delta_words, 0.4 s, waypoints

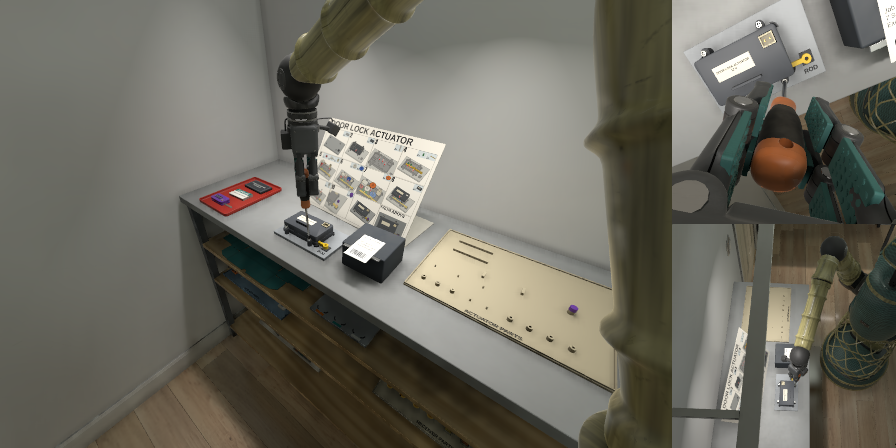R -71 294 615, 0 100 1, 17 1 -99, 31. Base. Camera 491, 0 55 83, 100 0 0

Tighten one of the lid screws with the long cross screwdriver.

R left 1 up 2 tipnear 1 ccw 2 tipright 1 close 30
